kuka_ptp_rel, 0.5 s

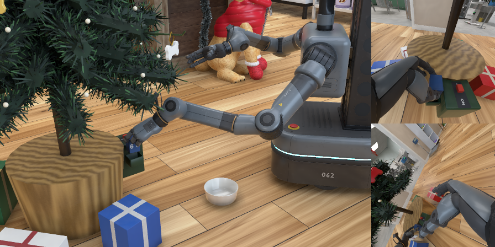R joints 30 59 -20 123 -137 45 -52, 573 -46 492, 40 91 -14, 86 -42 -29, 96, tips 17 -13 122, 29 106 124, 6 107 125, -18 107 121. L joints 30 41 -21 77 18 -53 100, 756 380 281, 55 -38 -74, -50 -86 8, 23, tips 13 -20 123, 26 -74 125, 6 -45 64, -13 -42 57. Torso joints 14. Camera 202 1793 1030, 21 -88 -42, -98 -22 -4

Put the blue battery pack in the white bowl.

R: PTP_REL {A1 0.07, A2 0.06, A3 0.08, A4 0.03, A5 0.11, A6 0.09, A7 0.01}
L: PTP_REL {A1 -3.73, A2 1.41, A3 0.21, A4 6.25, A5 -1.09, A6 -2.08, A7 2.44}
L: GRIP(8.5)
L: SET_thumb({thumb_x 0.9, thumb_y 0.3, thumb_z 0.2})
L: SET_ring({ring_x -0.2, ring_y -1.6, ring_z -1.5})
SET_torso({t1 -0.9})
